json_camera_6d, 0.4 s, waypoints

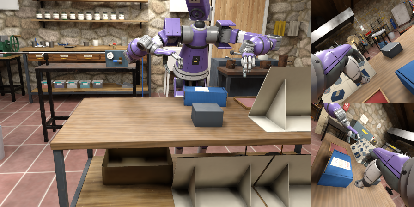R 107 -188 1389, 37 92 8, 81 -28 -51, 60, tips 15 9 124, 21 84 125, 4 84 125, -13 85 122. L 474 -159 1335, -11 97 -22, 17 23 96, 60, tips 15 -9 124, 24 -84 125, 6 -84 125, -10 -40 66. Base. Camera 416, 1 -96 -29
{"right": {"position": [0.107, -0.188, 1.389], "rotation": [0.444, -0.257, 0.858, 0.814, -0.283, -0.507], "gripper": 0.060, "thumb": [0.015, 0.009, 0.124], "index": [0.021, 0.084, 0.125], "middle": [0.004, 0.084, 0.125], "ring": [-0.013, 0.085, 0.122]}, "left": {"position": [0.474, -0.159, 1.335], "rotation": [-0.980, -0.069, 0.186, 0.166, 0.232, 0.959], "gripper": 0.060, "thumb": [0.015, -0.009, 0.124], "index": [0.024, -0.084, 0.125], "middle": [0.006, -0.084, 0.125], "ring": [-0.010, -0.040, 0.066]}, "base": [0.000, 0.000, 0.000]}

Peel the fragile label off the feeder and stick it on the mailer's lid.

{"done": true}
